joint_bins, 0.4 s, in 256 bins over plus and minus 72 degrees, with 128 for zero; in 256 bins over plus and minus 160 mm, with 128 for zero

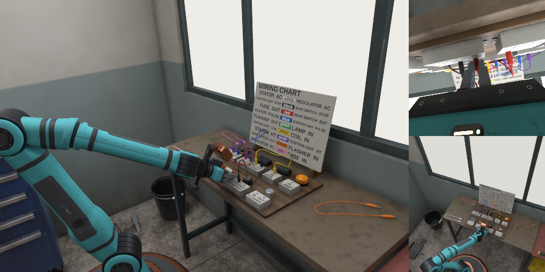R joints 54 -26 144 70 19 -81, 386 -335 58, 71 -46 -54, 55 84 0, 9. Base. Camera -547 -692 658, 83 40 -39, 40 -91 -10

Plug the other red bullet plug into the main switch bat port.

128 128 128 127 128 129 47 128 128 128
